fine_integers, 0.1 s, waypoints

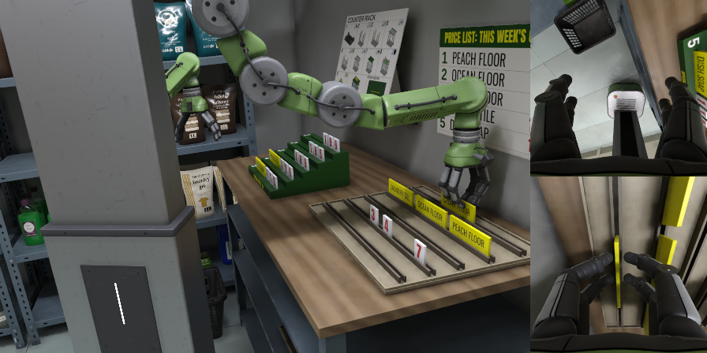R 235 -716 70, 0 0 -100, -40 92 0, 14, tips 19 -15 146, 18 15 146, -18 15 147, -18 -16 146. L 639 102 167, 0 0 -100, 0 -100 0, 126, tips 18 74 147, 18 -74 147, -18 -74 147, -18 74 147. Base. Camera -842 -469 503, 93 21 -31, 19 -98 -9
23538,-71597,7035,6459,-30703,27,1448,1853,-1520,14638,1842,1528,14634,-1842,1503,14673,-1842,-1570,14640,63912,10165,16724,-31397,9,22,12610,1842,7400,14657,1842,-7408,14653,-1842,-7408,14653,-1842,7408,14653,0,0,0

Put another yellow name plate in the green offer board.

23594,-71647,6445,6585,-30667,-26,648,1853,-1018,14640,1842,1186,14633,-1842,994,14673,-1842,-1138,14639,63898,10186,16723,-31404,9,7,12610,1842,7401,14657,1842,-7409,14653,-1842,-7409,14653,-1842,7409,14653,4,85,4
